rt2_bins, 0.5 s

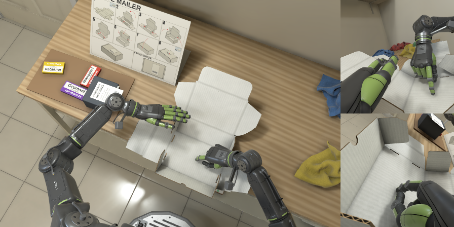R 437 -59 812, -5 -2 -100, 18 98 -3, 0, tips 33 78 95, 29 110 121, 5 40 64, -10 38 58, -22 38 54. L 476 156 892, -18 -57 -80, -47 76 -44, 31, tips 56 -103 74, 26 -143 97, 4 -155 100, -18 -145 98, -40 -123 85. Base. Camera 117 -10 2058, 34 14 -93, 37 -93 0

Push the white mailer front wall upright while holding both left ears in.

0 128 128 128 128 128 128 255 128 128 128 128 128 128 128 128 128 128 128 128 128 128 128 133 119 110 111 175 76 176 128 128 128 128 128 128 128 129 128 128 128 128 128 128 128 128 128 128
